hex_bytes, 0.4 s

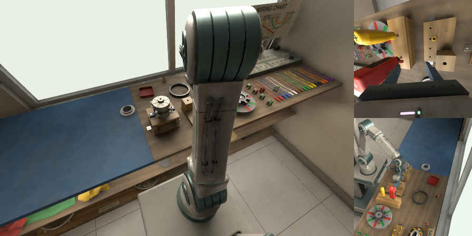R 130 436 565, 35 92 14, -84 38 -37, 68. Camera 576, 0 76 65, 100 0 0

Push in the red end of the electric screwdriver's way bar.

7FF84998D80080080062D
